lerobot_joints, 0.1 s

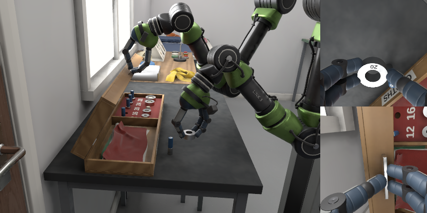R joints -35 27 115 -33 -80 -159, 617 33 240, 48 0 -88, -88 0 -48, 0, tips 0 7 140, 12 24 146, -12 24 146. L joints -2 -8 144 -15 -97 -152, 410 219 91, 7 -12 -99, 87 49 0, 29, tips 0 24 145, 12 -22 146, -12 -23 147. Torso joints 588. Base. Camera 471 975 464, 3 -93 -36, -100 -5 3
{"right_j1.pos": -34.7, "right_j2.pos": 27.4, "right_j3.pos": 114.7, "right_j4.pos": -32.8, "right_j5.pos": -79.5, "right_j6.pos": -159.1, "right_grip.pos": 0, "right_thumb_x.pos": 0.0, "right_thumb_y.pos": 7.2, "right_thumb_z.pos": 140.4, "right_index_x.pos": 11.5, "right_index_y.pos": 24.1, "right_index_z.pos": 145.6, "right_middle_x.pos": -11.5, "right_middle_y.pos": 23.8, "right_middle_z.pos": 145.7, "left_j1.pos": -2.3, "left_j2.pos": -7.8, "left_j3.pos": 143.5, "left_j4.pos": -14.5, "left_j5.pos": -97.0, "left_j6.pos": -152.1, "left_grip.pos": 23, "left_thumb_x.pos": 0.0, "left_thumb_y.pos": 24.0, "left_thumb_z.pos": 145.2, "left_index_x.pos": 11.5, "left_index_y.pos": -21.9, "left_index_z.pos": 146.3, "left_middle_x.pos": -11.5, "left_middle_y.pos": -23.1, "left_middle_z.pos": 146.6, "t1.pos": 588.4, "forward.pos": 0.0, "left.pos": 0.0, "turn_left.pos": 0.0}

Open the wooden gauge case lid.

{"right_j1.pos": -32.7, "right_j2.pos": 31.4, "right_j3.pos": 110.7, "right_j4.pos": -29.3, "right_j5.pos": -83.1, "right_j6.pos": -160.0, "right_grip.pos": 0, "right_thumb_x.pos": 0.0, "right_thumb_y.pos": 12.3, "right_thumb_z.pos": 137.9, "right_index_x.pos": 11.5, "right_index_y.pos": 15.0, "right_index_z.pos": 143.6, "right_middle_x.pos": -11.5, "right_middle_y.pos": 13.8, "right_middle_z.pos": 143.7, "left_j1.pos": -2.3, "left_j2.pos": -7.6, "left_j3.pos": 143.4, "left_j4.pos": -14.5, "left_j5.pos": -97.1, "left_j6.pos": -152.2, "left_grip.pos": 11, "left_thumb_x.pos": 0.0, "left_thumb_y.pos": 9.5, "left_thumb_z.pos": 140.1, "left_index_x.pos": 11.5, "left_index_y.pos": -9.1, "left_index_z.pos": 142.2, "left_middle_x.pos": -11.5, "left_middle_y.pos": -11.0, "left_middle_z.pos": 142.7, "t1.pos": 588.3, "forward.pos": 0.0, "left.pos": 0.0, "turn_left.pos": 0.0}
